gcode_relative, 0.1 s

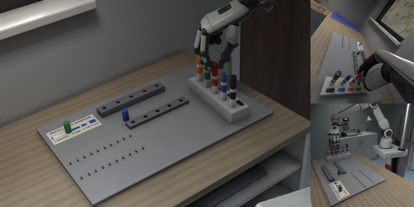R 644 73 157, 1 10 -100, 26 96 10, 8, tips 22 53 176, 33 83 178, 8 82 177, -14 58 86, -31 57 77. Base. Camera -476 557 858, 80 -20 -56, -30 -95 -9

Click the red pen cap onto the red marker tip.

G91 G1 X0.1 Y-0.1 Z-2.0 A0.0 B0.0 C0.0 S0.0
M100 (ring) 0.1 0.0 -1.4
M100 (little) -0.2 0.5 -1.1
